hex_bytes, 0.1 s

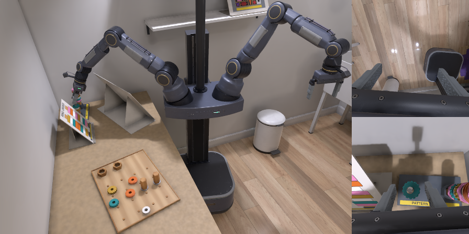R -685 775 1355, -46 87 -19, -37 0 93, 56. L 644 609 1001, 0 100 0, -100 0 -8, 110. Base. Camera 1730, -3 57 82, 100 5 0

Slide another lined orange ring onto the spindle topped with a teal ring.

8967A97178077FD7F47E1800800800800800800000800800800
